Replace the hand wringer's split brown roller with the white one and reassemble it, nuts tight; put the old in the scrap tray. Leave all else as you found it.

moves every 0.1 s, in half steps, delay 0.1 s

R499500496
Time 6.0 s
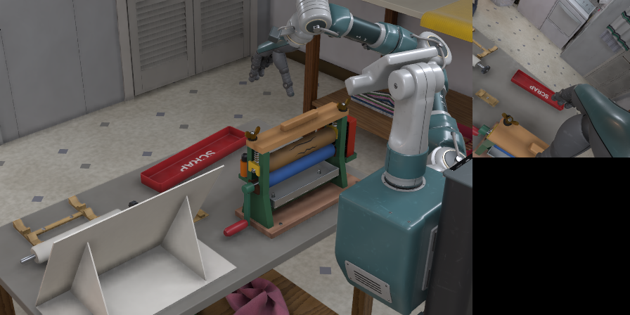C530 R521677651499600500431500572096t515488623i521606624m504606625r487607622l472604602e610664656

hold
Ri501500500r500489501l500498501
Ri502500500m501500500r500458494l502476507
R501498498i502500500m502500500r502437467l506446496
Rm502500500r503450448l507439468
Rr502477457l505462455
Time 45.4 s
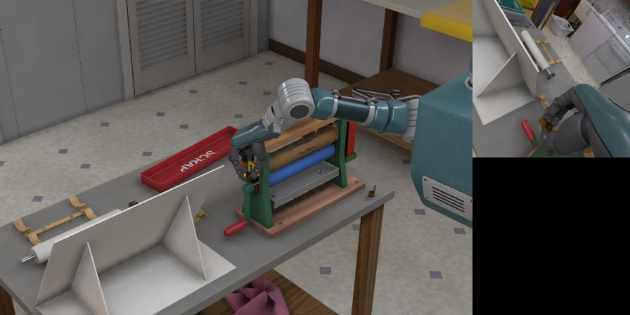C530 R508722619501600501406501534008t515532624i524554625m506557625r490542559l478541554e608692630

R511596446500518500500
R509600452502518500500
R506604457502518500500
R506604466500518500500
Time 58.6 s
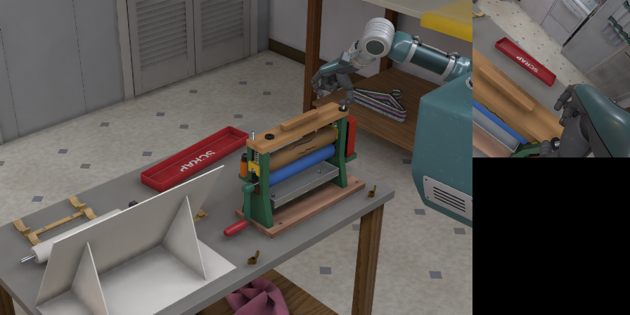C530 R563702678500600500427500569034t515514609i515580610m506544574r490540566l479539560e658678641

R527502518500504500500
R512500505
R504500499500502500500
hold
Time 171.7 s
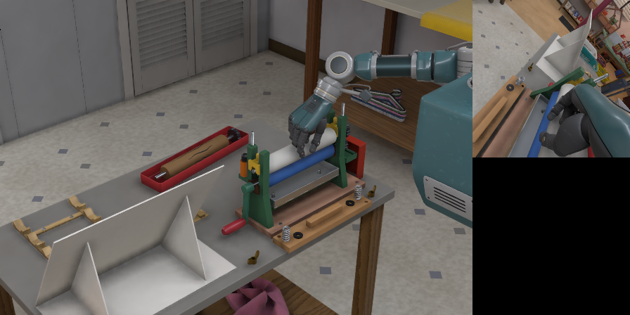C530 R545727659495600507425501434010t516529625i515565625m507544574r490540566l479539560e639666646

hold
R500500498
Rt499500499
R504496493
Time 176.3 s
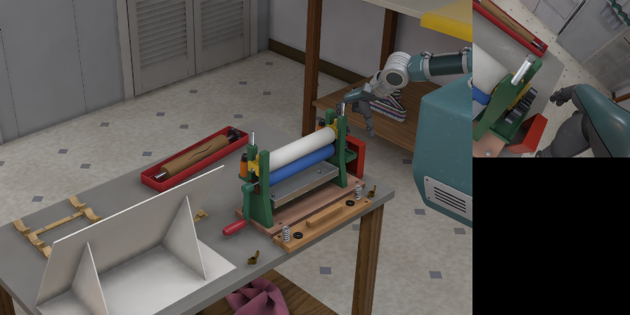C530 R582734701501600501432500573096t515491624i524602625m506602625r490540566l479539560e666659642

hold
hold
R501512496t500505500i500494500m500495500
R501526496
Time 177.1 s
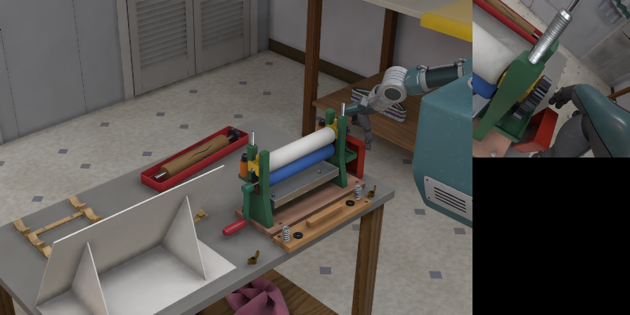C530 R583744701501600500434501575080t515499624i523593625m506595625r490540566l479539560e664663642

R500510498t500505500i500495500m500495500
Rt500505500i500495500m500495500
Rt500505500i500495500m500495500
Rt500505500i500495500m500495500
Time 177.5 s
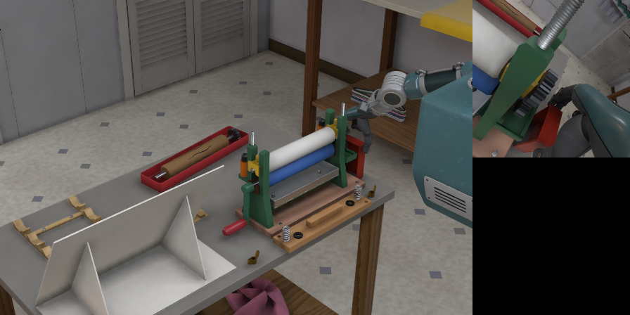C530 R583746701501600500434500575068t515505624i523587625m506589625r490540566l479539560e663664642

Rt500505500i500495500m500495500
Rt500504500i500495500m500495500
Rt500499500i500501500m500495500
Rt500505500i500498500m500498499
Rt501518499i500493500m500494499r500500498l500500498
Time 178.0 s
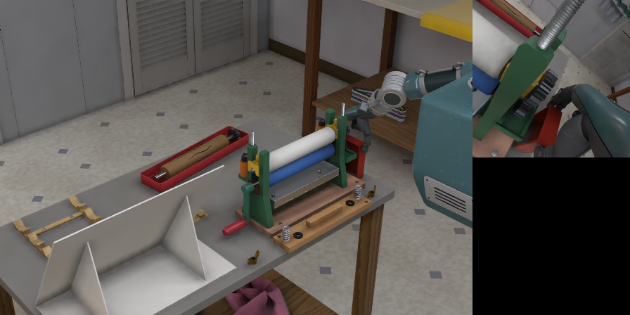C530 R583746701501600500434500575062t515506624i523584625m506583626r490540566l479539560e663664642

Rt502530496i499487499m500489498r500500497
Rt502530495i499485498m500486497l501500497
Rt502530495i499483498m500484497r500500497
Rr500500497l501500498
R501492496l500500498
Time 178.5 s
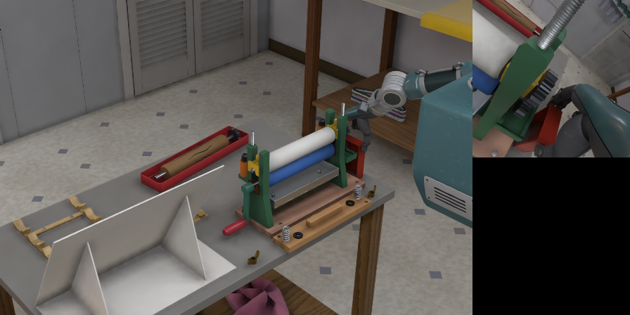C530 R583746701501600500434500575058t515510624i524583625m506583625r490540562l479539557e663664642

R501484496r500500497l500500498
R499466496
R499446496r500501497l500501498
R499424496
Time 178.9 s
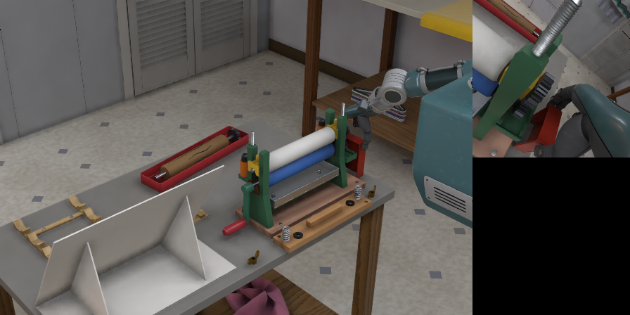C530 R583743701501600500434500575058t515509625i524583625m507583625r490540559l479540554e664663642

R499408494e517462502
R499404494500502500500r500501499l500501498
R496414493
R496438493
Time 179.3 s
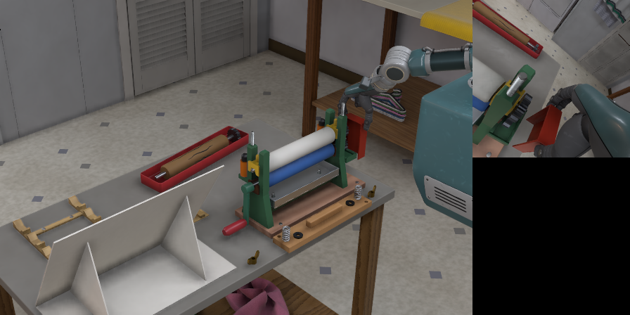C530 R582726701501600501434500575058t515509625i524583625m507583625r490541557l478541552e668656642

R492464492r499501499
R492484492
hold
hold
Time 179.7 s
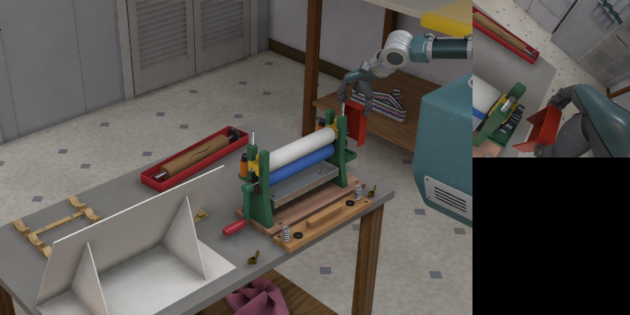C530 R581718700501600500434500576058t515509625i524583625m507583625r490542556l478541551e668654642

hold
R493498489
R485498483502502500500
R475498473
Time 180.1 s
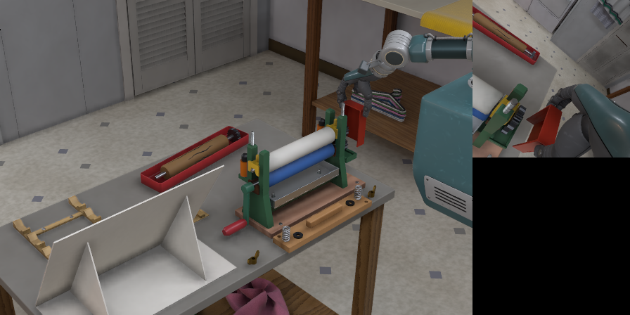C530 R580718699501600501435500576058t515509625i524583625m507583625r490542556l478541551e668654642

R469502469
R469506469
R475510475
R488514486
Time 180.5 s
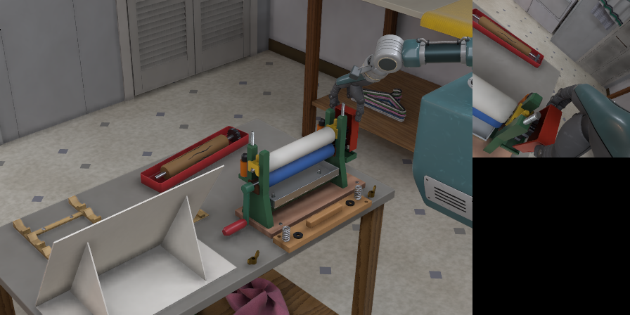C530 R574719694501600501435500576058t515509625i524583625m507583625r490542556l478541551e666655643

R499518494
R504516499
R502512500
R500506498
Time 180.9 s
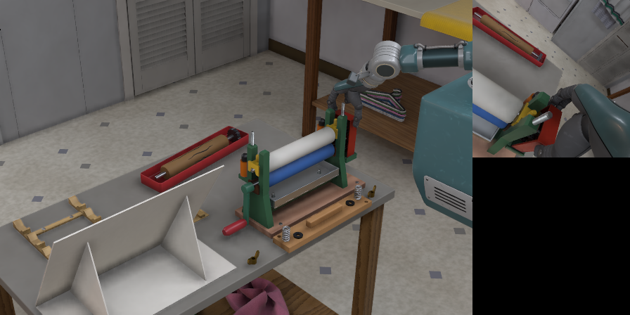C530 R574722693501600501435500576058t515509625i524583625m507583625r490542556l478541551e665657643

hold
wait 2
Rt501516499i499492500m499492499
R501496498t500499500i500499500m500499500
Ri500501500m500501500
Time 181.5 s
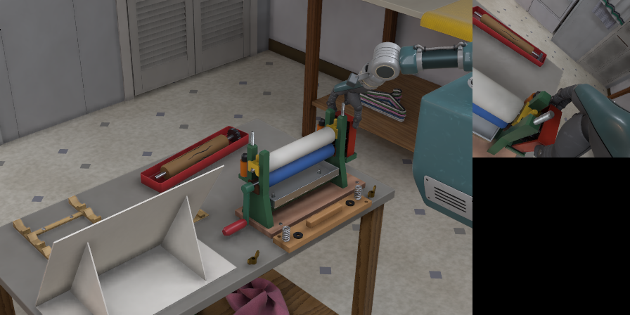C530 R574723693501600501435500576058t515509625i524583625m507583625r490542556l478541551e664657643

Rt500499500i500502500m500502500
R499486496t500499500i500502500m500502500
R499474496t500498500i500503500m500503500
R499466496t500493500i500508500m500507500r500500503l500500502
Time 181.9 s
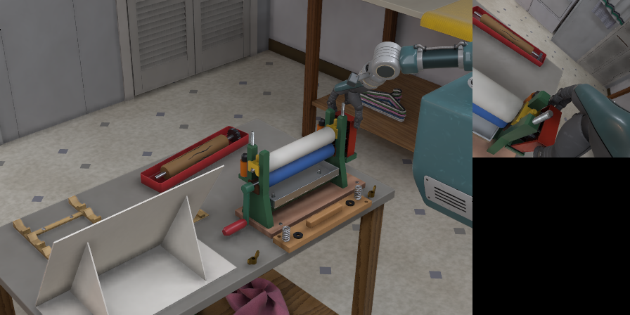C530 R574722693501600501435500576063t515507625i524585626m507585626r490542556l478541551e665657643

R501470496m500508500r500499504l500499503
R500480498r501497504l501498506
Rt500499500r500499505
Rr500499505l500500503
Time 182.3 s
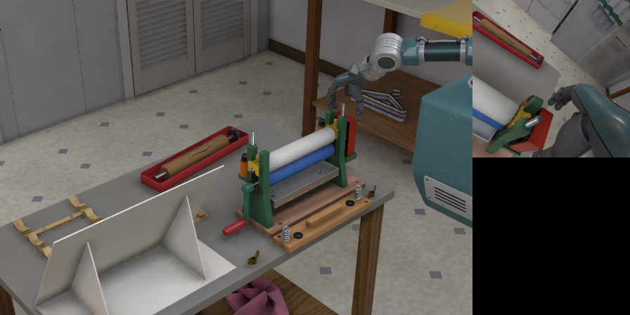C530 R574716693501600501435500576078t515500625i524593626m507593626r490540561l478540556e665655643

R499498496r500500504l500500502
Rl500500502
Rr500500502
R505496495500496500500t500504500i500495500m500495500
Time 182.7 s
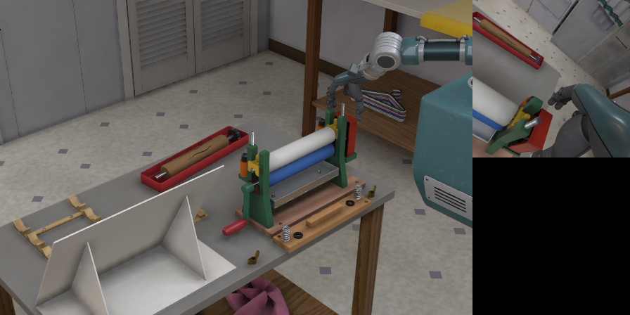C530 R574716693501600501435500576078t515500625i524593626m507594626r490540565l478540559e665655643

R513490495502490500500t500510500i500490500m500489500
R531486492502478500500t500511500i500489500m500488500
R553484489504462499500t500510500i500489500m500488500
R573488479504450499500t500509500i500495500m500495500
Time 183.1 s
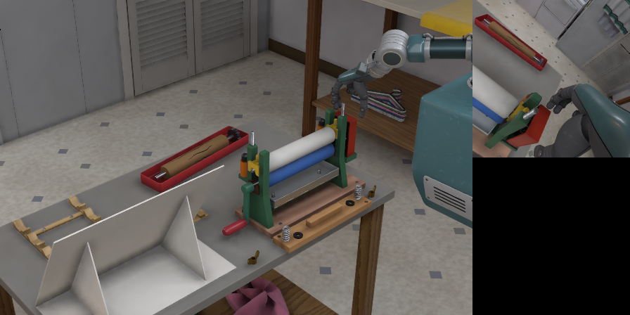C530 R578715693501600502427500569057t515510625i524582626m507582626r490540566l478540559e669654642

R582492467506442500500t500503500i500495500m500496500
R571502455506440500500t500502500
R548516445506444499500m500497499
R517532438504446499500t501511498i499494499m500493498r500500498l501500499
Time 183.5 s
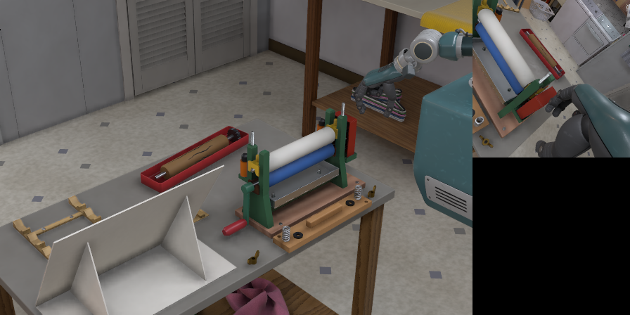C530 R594715685500600507405498531046t515515625i524576626m507577626r490540566l478540559e685649634

R492546434504444499500t500501500i499499500m500499500r500501500l501499500
R473558435506438499500t499500500i500502500m500502501r500501500e477516514
R460568438508432498500t499496501r500500501
R454576448508430500500t500499500
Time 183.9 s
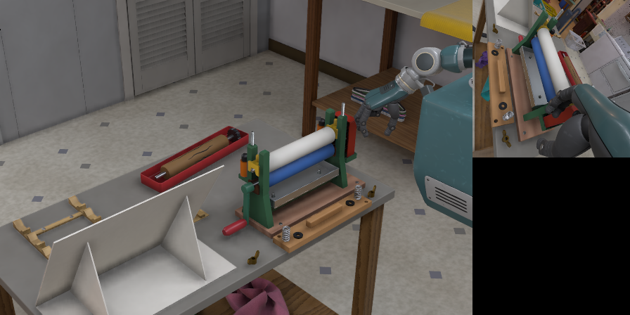C530 R590724674498600509400498495042t515518624i524575625m507576626r490541566l479539559e684651634

R458584457506430499500
R467584469506434499500
R476578479506440500500
R486564487504454501500
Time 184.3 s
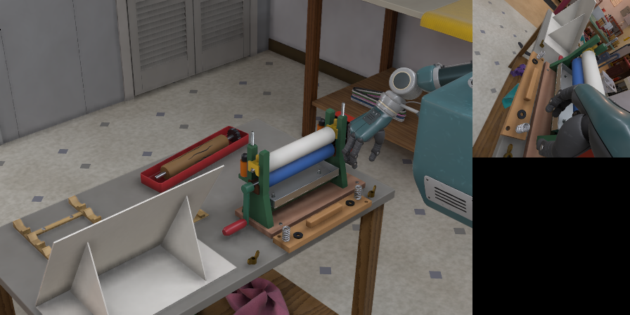C530 R582741666494599510413500450044t515518624i524577625m507576626r490540566l479539559e672660640

R494544491504468501500
R499524496502482500500
hold
R500500498
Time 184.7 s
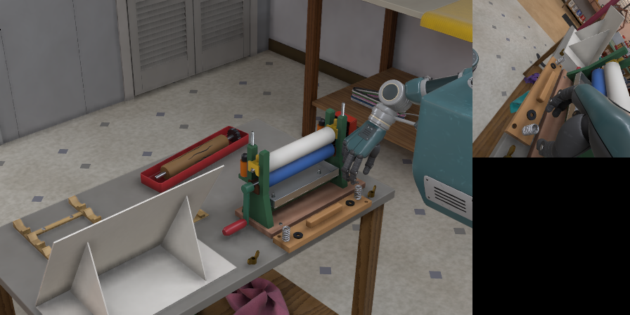C530 R581749665492599510425500433044t515518624i524577625m507576626r490540566l479539559e664667641

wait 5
R500498498
hold
hold
R501512498502500500500t500505500i500495500m500494500
R503524495e490506502
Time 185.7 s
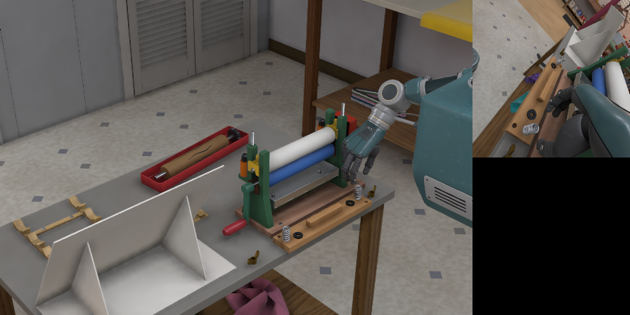C530 R581750666492599511425501434042t515518624i524576625m507575626r490540566l479539559e664668641

R503536495t500505500i500495500m500494500
R501536498t500504500i500495500m500494500
R501532498t500504500i500495500m500494500
R499522496t500504500i500495500m500494500
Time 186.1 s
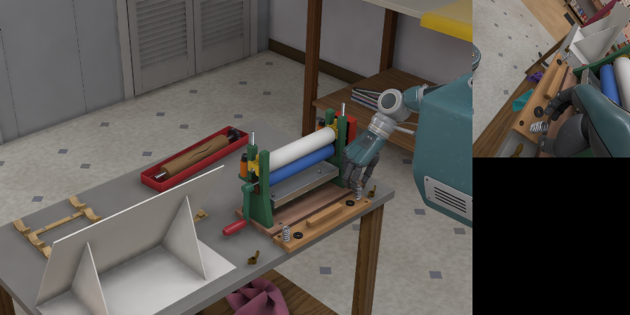C530 R582757665492599511425501433030t515524624i524570625m507568626r490540566l479539559e662669641

R499510496t500504500i500494500m500494500
Rt500504500i500495500m500494500
Rt500505500i500494500m500494500
Rt500505500i500494500m500494500
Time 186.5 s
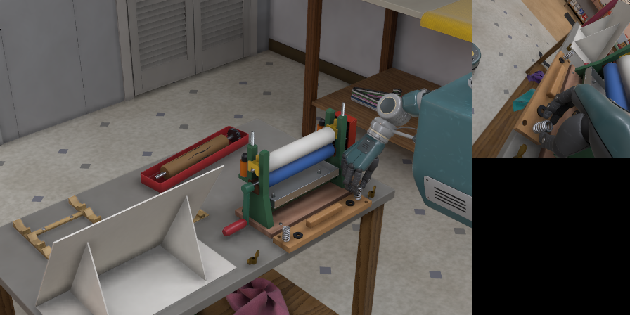C530 R581759665492599511425501433017t515529625i524562626m507559626r490540566l479539559e661671641

Rt500505500i500494500m500494499
Rt499500500i500499500
Rt500506498i499498499m499498498r500500499
R501500498t501508497i499497498m499498498r500500497l500501498
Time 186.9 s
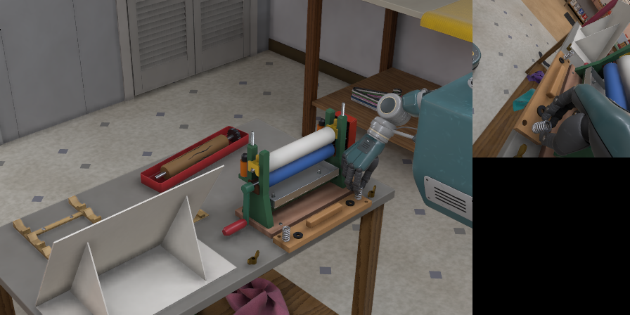C530 R581759665492599511425501433013t515529625i524559626m507556626r490540566l479539559e661671641

Rt501509498i499496499m500497499
Ri499495499r500500497l501500497
Rr500500497l500500498
R500492498r500500497l500500498
